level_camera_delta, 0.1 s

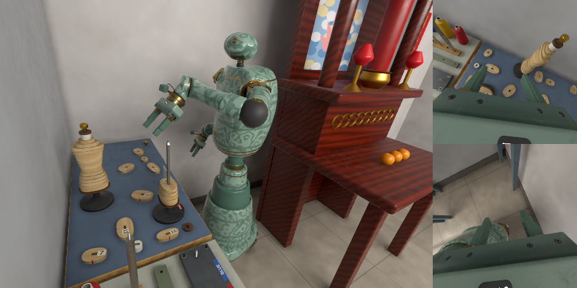R -114 751 1447, -47 87 -15, -31 0 95, 62. L -214 303 756, -57 69 -44, -64 -4 77, 73. Base. Camera 1485, 3 42 91, 100 -8 0

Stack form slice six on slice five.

R499500500 L499500501 B522498439
